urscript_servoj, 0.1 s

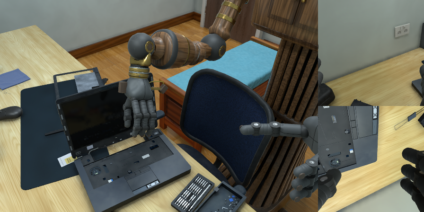R joints 29 -4 85 14 -90 -76, 685 -132 955, 38 32 -87, 9 92 38, 80, tips 0 -50 145, 23 48 147, 0 48 147, -23 48 147. L joints 8 27 115 52 -35 61, 662 253 1162, 91 -41 -7, -42 -89 -19, 126, tips 0 76 145, 23 -74 147, 0 -74 147, -23 -74 147. Torso joints 834. Camera 1008 369 1513, -50 -60 -63, -77 64 0
servoj([0.5066, -0.0725, 1.4783, 0.2521, -1.5685, -1.3260]) # right
rq_move(94) # right
set_thumb([0.000, -0.050, 0.145]) # right
set_index([0.023, 0.048, 0.147]) # right
set_middle([0.000, 0.048, 0.147]) # right
set_ring([-0.023, 0.048, 0.147]) # right
servoj([0.1324, 0.4793, 2.0021, 0.9070, -0.6118, 1.0657]) # left
rq_move(0) # left
set_thumb([0.000, 0.076, 0.145]) # left
set_index([0.023, -0.074, 0.147]) # left
set_middle([0.000, -0.074, 0.147]) # left
set_ring([-0.023, -0.074, 0.147]) # left
set_torso([0.834])

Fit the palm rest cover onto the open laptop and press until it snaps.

halt
